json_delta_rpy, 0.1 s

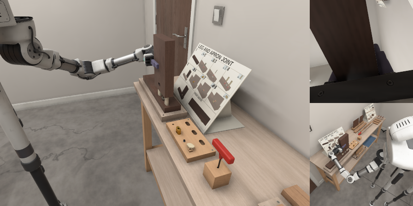R 696 -268 226, -42 -91 1, 91 -42 1, 40. Base. Camera 143 -834 507, 57 64 -52, 74 -67 -2

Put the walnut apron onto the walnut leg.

{"arm": {"position": {"x": 0.0, "y": 0.1, "z": -2.5}, "grip": 0.26}}
